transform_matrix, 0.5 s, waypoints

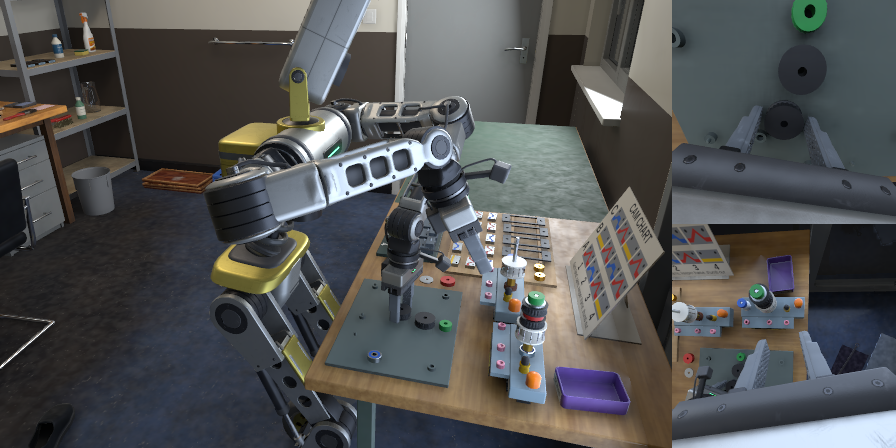R 448 -252 278, 45 12 -88, 26 -97 0, 38. L 286 -63 22, 0 0 -100, -24 -97 0, 53. Base. Camera 472 -1044 703, -29 86 -43, 95 32 -2
right matrix: 0.853 0.260 0.452 0.448 0.230 -0.966 0.121 -0.252 0.468 0.000 -0.884 0.278; gripper: 0.038
left matrix: 0.972 -0.236 -0.003 0.286 -0.236 -0.972 -0.003 -0.063 -0.002 0.003 -1.000 0.022; gripper: 0.053
base: 0.000 0.000 0.000

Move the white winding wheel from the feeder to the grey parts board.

right matrix: 0.853 0.260 0.452 0.447 0.230 -0.966 0.121 -0.252 0.468 0.000 -0.884 0.279
left matrix: 0.972 -0.236 -0.002 0.289 -0.236 -0.972 -0.003 -0.062 -0.001 0.003 -1.000 0.044
